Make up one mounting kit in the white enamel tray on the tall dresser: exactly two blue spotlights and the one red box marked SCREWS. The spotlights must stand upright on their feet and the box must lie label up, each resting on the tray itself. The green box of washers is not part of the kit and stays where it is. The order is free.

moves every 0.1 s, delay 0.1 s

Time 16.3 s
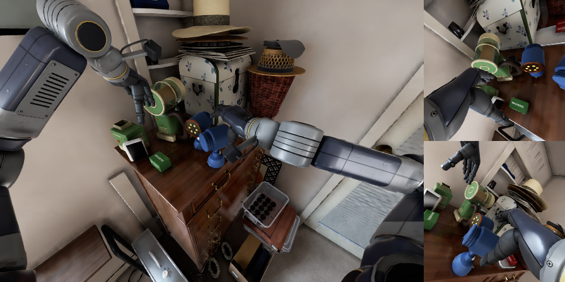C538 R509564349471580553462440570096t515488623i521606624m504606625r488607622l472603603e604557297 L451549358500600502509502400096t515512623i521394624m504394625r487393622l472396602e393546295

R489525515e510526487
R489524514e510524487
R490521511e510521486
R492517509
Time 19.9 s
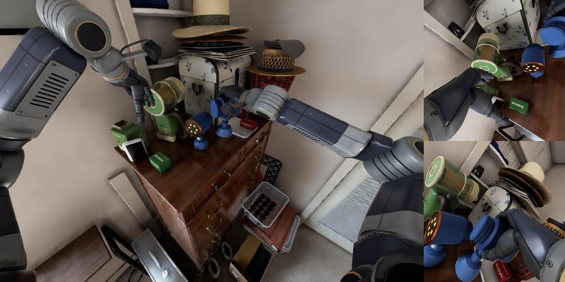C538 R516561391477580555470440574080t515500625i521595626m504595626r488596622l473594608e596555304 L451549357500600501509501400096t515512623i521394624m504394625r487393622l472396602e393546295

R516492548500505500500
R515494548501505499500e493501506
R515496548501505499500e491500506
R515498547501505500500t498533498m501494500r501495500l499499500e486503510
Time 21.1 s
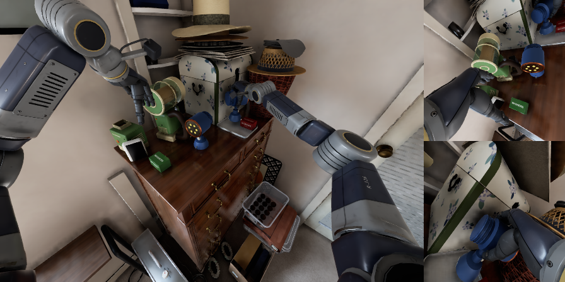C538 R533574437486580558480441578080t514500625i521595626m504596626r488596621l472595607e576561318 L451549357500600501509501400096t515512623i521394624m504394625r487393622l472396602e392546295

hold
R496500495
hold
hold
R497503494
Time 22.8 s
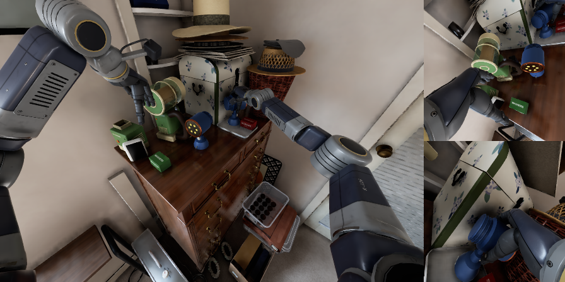C538 R533578437485580558480440578096t515491624i521601626m504603626r488604622l472603603e576564318 L451549357500600501509501400096t515512623i521394624m504394625r487393622l472396602e393546295

Ri500504499
Ri500502499
hold
hold
hold
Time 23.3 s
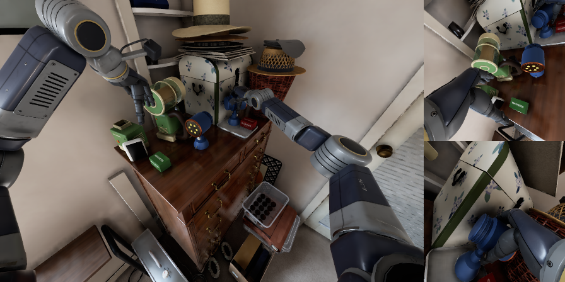C538 R533578437485580558480440578096t515490624i521604625m504604625r488604622l472602603e576564318 L451549357500600501509501400096t515512623i521394624m504394625r487393622l472396602e393546295

hold
R497500495
R498500495
R498500495
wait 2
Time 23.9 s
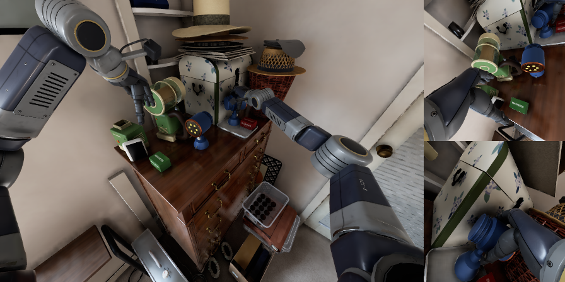C538 R533578437485580558480440578096t515490624i521604624m504604625r488604622l472602603e576564318 L451549357500600501509501400096t515512623i521394624m504394625r487393622l472396602e393546295

R498494490t500498499i500501500m500502500r500502500l500502499
R500485484i500502500m500503500r500503500e521496490
R501477477500499500500t500498499e526493487
R499474471500496501500e529496484
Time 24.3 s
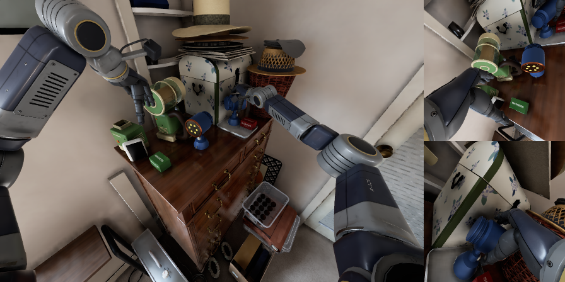C538 R534573434485580558480440577096t515489623i521606624m504606625r488607622l472604602e579562316 L451549357500600501509501400096t515512623i521394624m504394625r487393622l472396602e393546295

R493482468500491504500e530507483
R487492469501486506500
R484499472501484506500
R483501474501484506500
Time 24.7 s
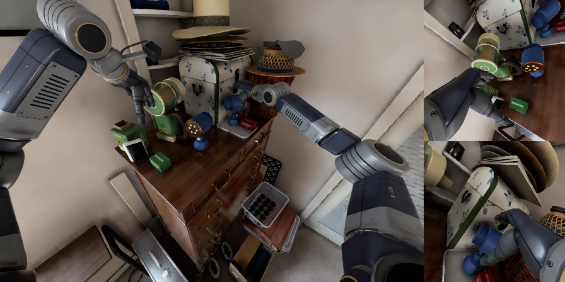C538 R531567422471578555472438573096t515488623i521604625m504607625r488607622l472604602e588563311 L451549357500600502509502400096t515512623i521394624m504394625r487393622l472396602e392546295

R483502475501484507500
R484503475501484507500
R484502474501484507500
R483502474501483507500
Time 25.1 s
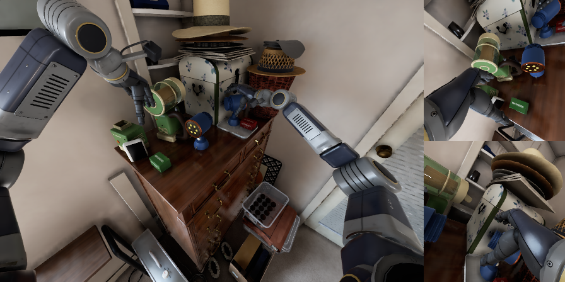C538 R524567411450573547462433564096t515488623i521604625m504607625r488607622l472604602e591574308 L451549357500600501509501400096t515512623i521394624m504394625r487393622l472396602e392546295

R483502475501483507500e496529495
R483503475501484506500e496524495
R483503476501484506500e494522496
R483503476501483507500e492520497
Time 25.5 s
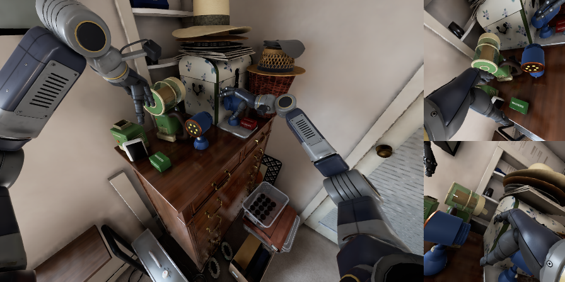C538 R517567400433566534455427552096t515488623i521604625m504607625r488607622l472604602e588585307 L451549357500600501509501400096t515512623i521394624m504394625r487393622l472396602e392546295

R483503476501483507500
R483502476501484506500
R483503477501485506500
R484503479501485506500
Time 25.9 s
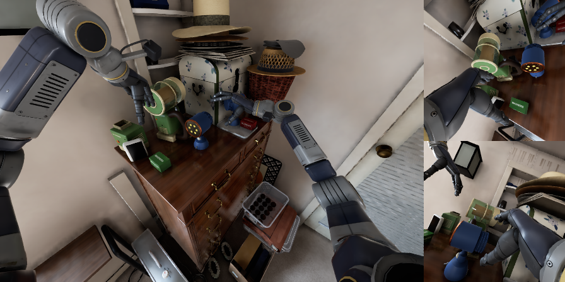C538 R509568389419556515452421537096t515488623i521604625m504607625r488607622l472604602e582593308 L451549357500600501509501400096t515512623i521394624m504394625r487393622l472396602e393546295

R488502484500488504500
R492502489500493503500
R495501493500497501500
R497501497500499500500
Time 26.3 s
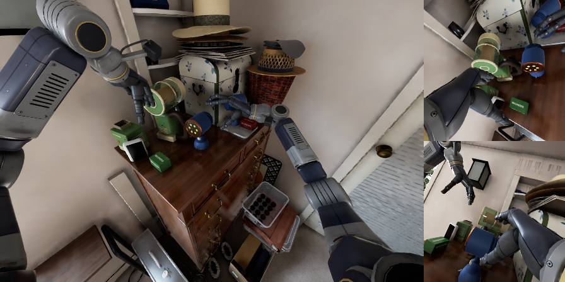C538 R506569384415552505452418530096t515488623i521604625m504607625r488607622l472604602e578595309 L451549357500600501509501400096t515512623i521394624m504394625r487393622l472396602e393546295

hold
hold
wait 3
R497501499
hold
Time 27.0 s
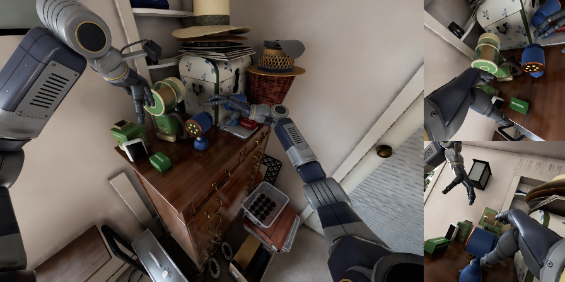C538 R505569384415552505452418530096t515488623i521604625m504607625r488607622l472604602e578595309 L451549357500600501509501400096t515512623i521394624m504394625r487393622l472396602e393546295

R498501498
hold
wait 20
R491505500
R484511502
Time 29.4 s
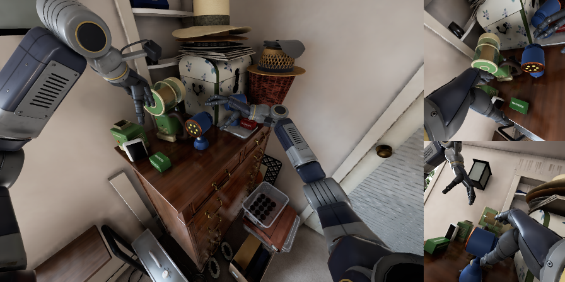C538 R505569384415552505452418530096t515488623i521604625m504607625r488607622l472604602e578595309 L451549357500600501509501400096t515512623i521394624m504394625r487393622l472396602e393546295

R477516503500499499500
R474517503e495501502
R475516503
R479514503
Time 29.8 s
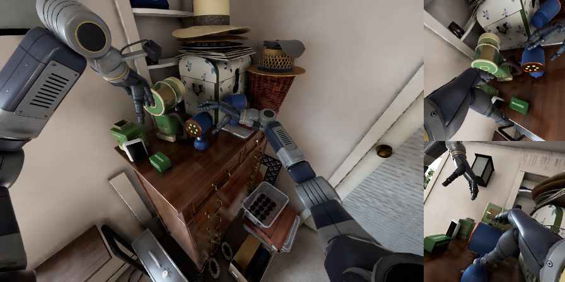C538 R496575386415553504451418529096t515488623i521604625m504607625r488607622l472604602e573596310 L451549357500600501509501400096t515512623i521394624m504394625r487393622l472396602e393546295

R483512501
R486509501
R491505500
hold
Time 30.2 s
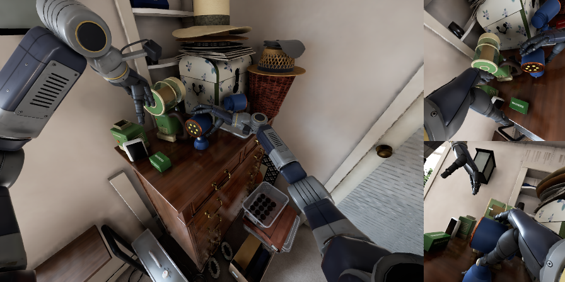C538 R489580387415552504451418530096t515488623i521604625m504607625r488607622l472604602e569598312 L451549357500600501509501400096t515512623i521394624m504394625r487393622l472396602e393546295

hold
Rt500510502i500496501m500495500r500496500l500497502
Rt500516502i500488501m500488500r500488500l500491505
Rt500510501m500488500
Rt500505500i500493499m500488500r500489500l500491504
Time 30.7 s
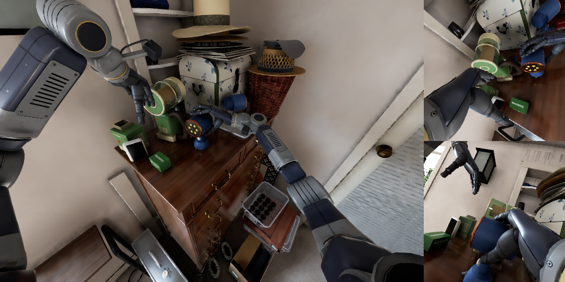C538 R489580387415552504451418530089t515496624i521599626m504602625r488602622l472601604e568598312 L451549357500600501509501400096t515512623i521394624m504394625r487393622l472396602e393546295

Rt500506501i500503500m500501500r500497500l500498501
Rt501520501i500497502m500499500
Rt501533500i499490503m500496501r500498500
Rt501534498i499486502m500492500r500496500
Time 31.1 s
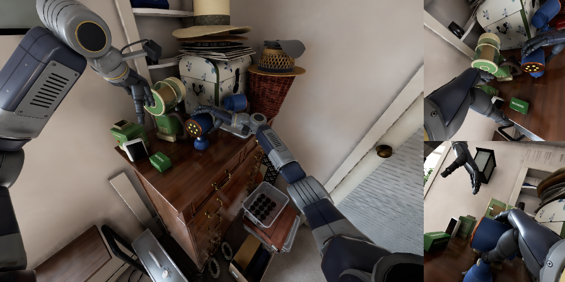C538 R489580387415553504451418530081t516501625i521597626m504597625r488596622l472595607e568598312 L451549357500600501509501400096t515512623i521394624m504394625r487393622l472396602e393546295

R499498498i499484501m500489500l500499500
R498491498r500494500
R498482498t500532497
R498479498m501491500
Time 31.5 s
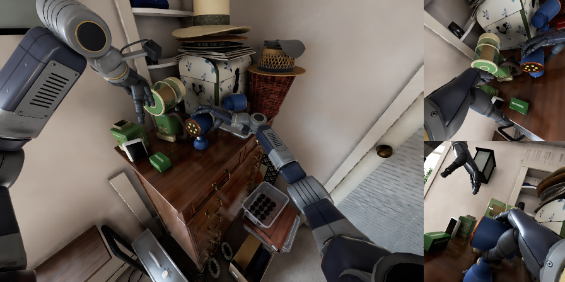C538 R489579387415553504451418530079t516501625i520595627m504596625r487595622l472594607e568597312 L451549357500600501509501400096t515512623i521394624m504394625r487393622l472396602e393546295

R499481498t499533497i500486501r501494500
R499488498
R499495498
hold
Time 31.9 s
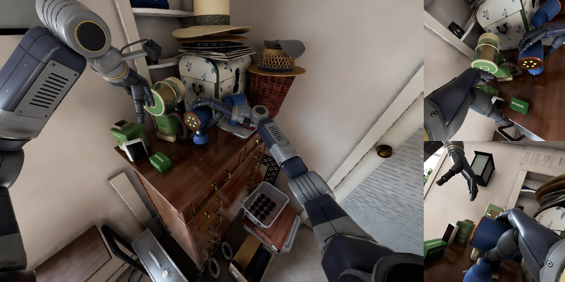C538 R489572387415553504451418530079t515501625i521595626m504596625r487595621l472594607e569594314 L451549357500600501509501400096t515512623i521394624m504394625r487393622l472396602e393546295

hold
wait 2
R499499497
hold
hold
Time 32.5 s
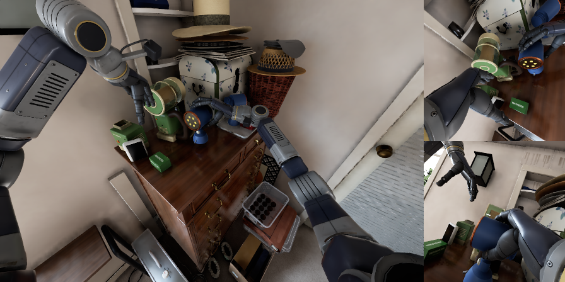C538 R489571387415552504451418530079t515501625i521595626m504596625r487595621l472594607e569594313 L451549357500600501509501400096t515512623i521394624m504394625r487393622l472396602e393546295

hold
R505500501500503500500
R513500504500507500500
R524499508500512500500e525505487
R531499511500515500500e529506484
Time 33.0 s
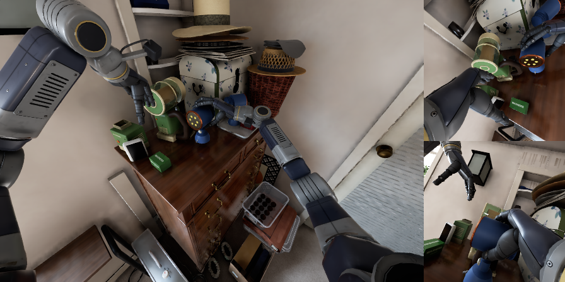C538 R492571388415552508453418532079t515501625i521595626m504596625r487595621l472594607e571595312 L451549357500600501509501400096t515512623i521394624m504394625r487393622l472396602e393546295

R534499513500518500500e528507482
R534499513500518499500
R534499513500518499500t499533497r501494501
R533500513500518499500
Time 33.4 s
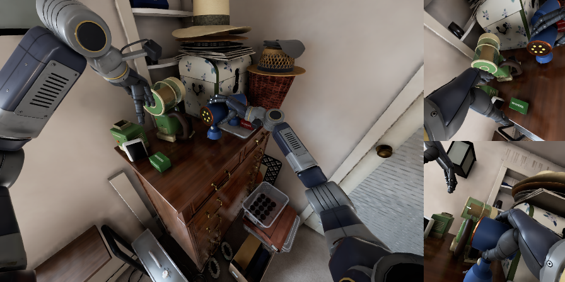C538 R507571395420552529462418543079t515501625i521595626m504596625r487595621l472594607e581598306 L451549357500600501508501400096t515512623i521394624m504394625r487393622l472396602e392546295

R533499513500519500500
R533498514500519500500e520501484
R533498514500518499500e520497485
R533498513500518499500e518496487
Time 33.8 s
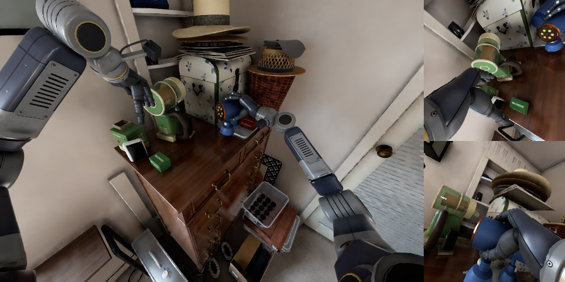C538 R523571403431552550476418552079t514501625i521595626m504596625r488595622l472594607e589598300 L451549357500600501509501400096t515512623i521394624m504394625r487393622l472396602e393546295

R530500511500516500500e514499488
R526503510500513500500
R518507507500509499500
R511510504
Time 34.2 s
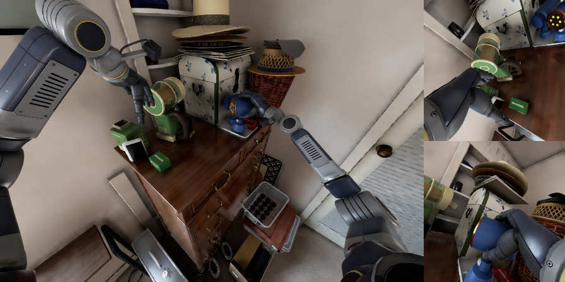C538 R538572410444552565488418556079t514501625i521595626m504596625r488595622l472594607e595594296 L451549357500600501509501400096t515512623i521394624m504394625r487393622l472396602e392546295

R503507500
R498501498499501500500
hold
hold
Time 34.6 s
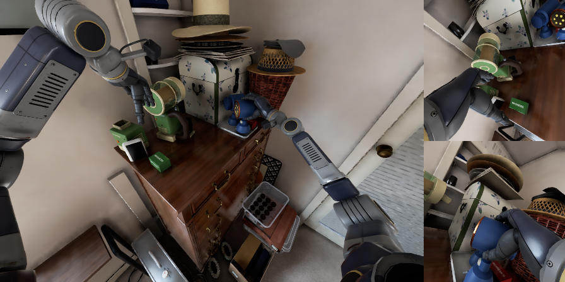C538 R542576412447552566490418557079t514501625i521595626m504596625r488595622l472594607e594596295 L451549357500600501509501400096t515512623i521394624m504394625r487393622l472396602e392546295

hold
hold
R497497496
R497496497t502533498m500491500r500495500
hold
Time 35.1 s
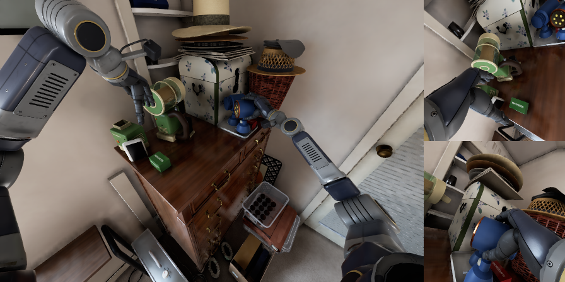C538 R542575412447552566490418557079t514501625i521595626m504596625r488595622l472594607e595596295 L451549357500600501509501400096t515512623i521394624m504394625r487393622l472396602e392546295

hold
hold
R497502496
R496506496
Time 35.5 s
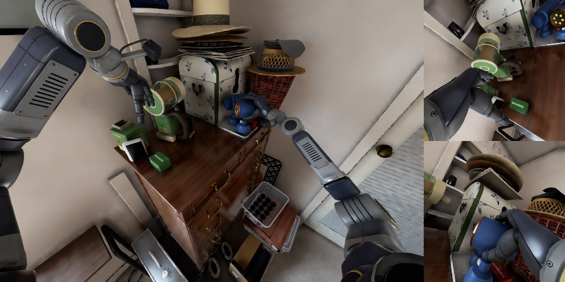C538 R542576412447552566490418557079t515501625i521595626m504596625r487595622l472594607e594596295 L451549357500600501509501400096t515512623i521394624m504394625r487393622l472396602e392546295

R496507496
R496507497t500525499i500490501m500494500l500499501
R496504497t500508501i500497501m500498500r500499500l500500501
Rt500499500i500501500m500501500r500501500l500501500
